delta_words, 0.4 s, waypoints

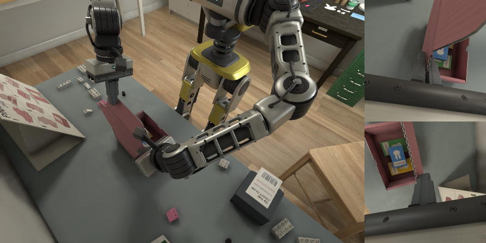R -181 432 410, -6 95 -32, -69 -27 -67, 0. L -93 538 303, -51 70 50, 71 1 71, 3. Base. Camera 699, 4 79 62, 100 -5 0

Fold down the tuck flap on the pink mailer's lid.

R right 21 down 40 away 22 tipaway 1 open 1 L near 1 ccw 1 tipright 1 close 3 B500500500
